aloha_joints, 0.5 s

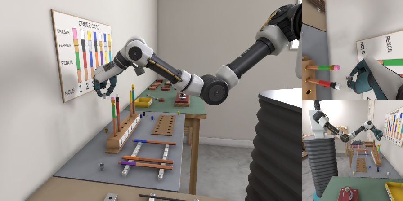R joints 43 7 80 -8 -78 -29, 640 -351 1084, 13 -51 -85, 97 25 -1, 3, tips 15 33 125, 16 59 125, 6 44 71, -10 40 63, -21 39 57. Torso joints 439. Base. Camera 612 414 1254, -20 -95 -26, -98 21 -1
[0.743, 0.115, 1.402, -0.147, -1.359, -0.513, 0.03, 0.015, 0.033, 0.125, 0.016, 0.059, 0.125, 0.006, 0.044, 0.071, -0.010, 0.040, 0.063, -0.021, 0.039, 0.057, 0.439, 0.000, 0.000, 0.000]

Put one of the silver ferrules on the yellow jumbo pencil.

[0.641, 0.338, 1.624, -0.110, -1.553, -0.322, 0.00, 0.015, 0.036, 0.124, 0.016, 0.056, 0.124, 0.006, 0.043, 0.071, -0.010, 0.040, 0.064, -0.021, 0.039, 0.057, 0.439, 0.000, 0.000, 0.000]
